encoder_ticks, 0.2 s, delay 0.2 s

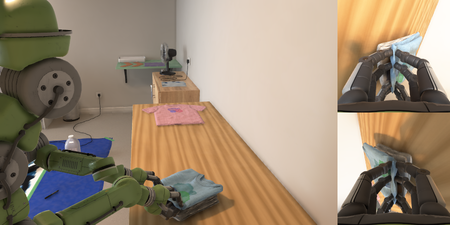R joints -22 -44 34 96 158 40 7, 448 -79 62, 76 19 -62, -61 -9 -79, 2, tips 19 -8 146, 18 10 144, -18 8 145, -18 -10 146. L joints -49 -28 17 102 115 73 47, 431 35 62, 79 5 -61, 61 10 79, 0, tips 17 9 145, 18 -8 144, -18 -9 146, -18 7 147. Torso joints 782. Base. Camera 54 -752 688, 45 83 -34, 88 -48 -1
1798,1544,2435,3141,3850,2505,2131,2,19,-8,146,18,10,144,-18,8,145,-18,-10,146,1494,1735,2236,3209,3354,2874,2581,0,17,9,145,18,-8,144,-18,-9,146,-18,7,147,782,0,0,2048

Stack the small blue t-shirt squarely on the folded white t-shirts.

1795,1542,2431,3142,3846,2502,2138,0,19,12,136,18,-13,132,-18,-18,130,-18,18,131,1489,1730,2233,3211,3351,2870,2589,0,18,-7,136,18,14,132,-18,19,130,-18,-23,128,782,0,0,2048
